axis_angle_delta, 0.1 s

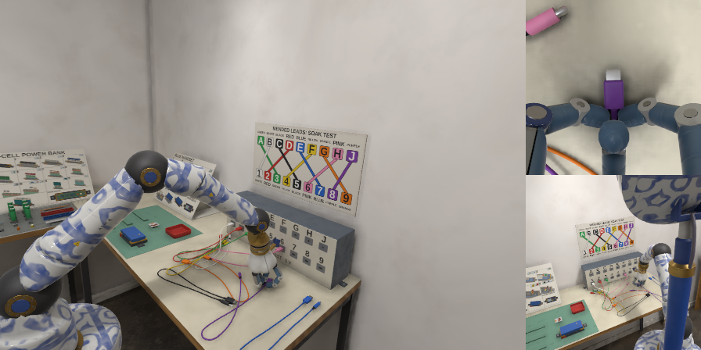R 607 -164 -1, 21 1 -98, -33 -94 -8, 15, tips 0 -13 132, 12 7 132, 18 -10 96. Base. Camera 30 -677 561, 70 67 -24, 70 -71 6

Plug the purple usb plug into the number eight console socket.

position: 0.0 0.0 -0.2; gripper: 1.6; thumb: 0.0 0.0 0.1; index: 0.0 -0.1 0.0; middle: 0.0 0.0 0.0
base: 0.0 0.0 0.0
